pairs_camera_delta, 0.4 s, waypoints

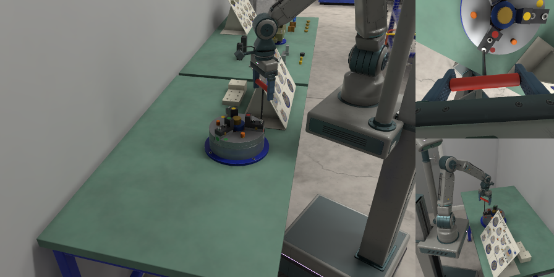R 192 -167 1314, 6 83 55, -34 -50 79, 95. Base. Camera 1679, -4 -84 -55

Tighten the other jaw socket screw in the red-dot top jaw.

position x=-3 y=+0 z=+0 rotation rx=-1.9 ry=-43.6 rz=-28.0 grip=-10 | base forward=+0 left=+0 turn_left=+0.0
